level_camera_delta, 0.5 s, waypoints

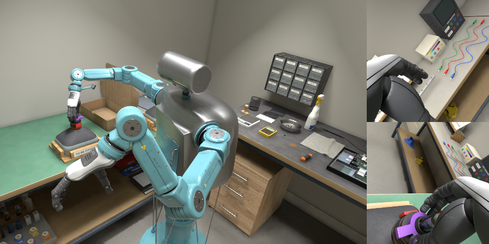R -491 707 1258, 0 100 3, -3 3 -100, 40, tips 15 17 125, 24 71 125, 7 73 125. L -180 489 486, 0 100 0, 87 0 49, 96, tips 15 12 123, 21 -106 124, 4 -106 125. Base. Camera 909, 6 47 88, 99 -12 0

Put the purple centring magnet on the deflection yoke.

R500506500500500500485t499501500i500499500m500499500 L500500500
